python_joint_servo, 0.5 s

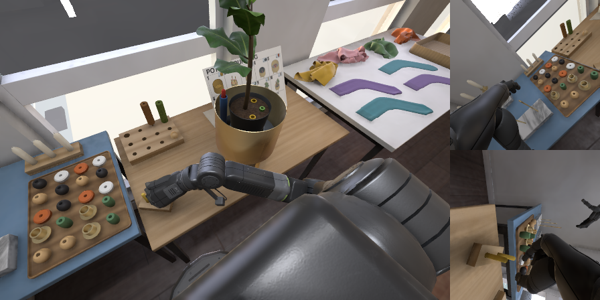R joints 10 31 -37 123 42 -50 -75, 387 -30 130, 74 18 -65, -24 97 0, 14, tips 15 26 124, 15 67 126, 6 43 75, -10 40 66, -21 39 60. L joints 101 97 -87 121 89 -65 11, 371 404 339, 0 0 -100, -97 26 0, 96, tips 14 31 112, 21 -124 112, 4 -125 113, -13 -125 110, -29 -121 89. Torso joints 315. Base. Head -36 52. Camera 63 -42 678, 48 -37 -80, -59 -81 2
right.servo_j([0.174, 0.533, -0.651, 2.143, 0.733, -0.865, -1.312])
right.gripper.move(0.014)
right.move_thumb(0.015, 0.026, 0.124)
right.move_index(0.015, 0.067, 0.126)
right.move_middle(0.006, 0.043, 0.075)
right.move_ring(-0.010, 0.040, 0.066)
right.move_little(-0.021, 0.039, 0.060)
left.servo_j([1.765, 1.689, -1.516, 2.115, 1.556, -1.138, 0.192])
left.gripper.move(0.096)
left.move_thumb(0.014, 0.031, 0.112)
left.move_index(0.021, -0.124, 0.112)
left.move_middle(0.004, -0.125, 0.113)
left.move_ring(-0.013, -0.125, 0.110)
left.move_little(-0.029, -0.121, 0.089)
torso.move(0.315)
base.move(0.000, 0.000, 0.000)
head.move(-0.629, 0.904)

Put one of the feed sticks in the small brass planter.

right.servo_j([0.141, 0.495, -0.667, 2.081, 0.665, -0.809, -1.316])
right.move_middle(0.005, 0.043, 0.074)
right.move_ring(-0.010, 0.041, 0.066)
right.move_little(-0.021, 0.039, 0.059)
left.move_thumb(0.015, 0.031, 0.112)
left.move_index(0.021, -0.124, 0.111)
left.move_little(-0.029, -0.121, 0.088)
head.move(-0.627, 0.903)
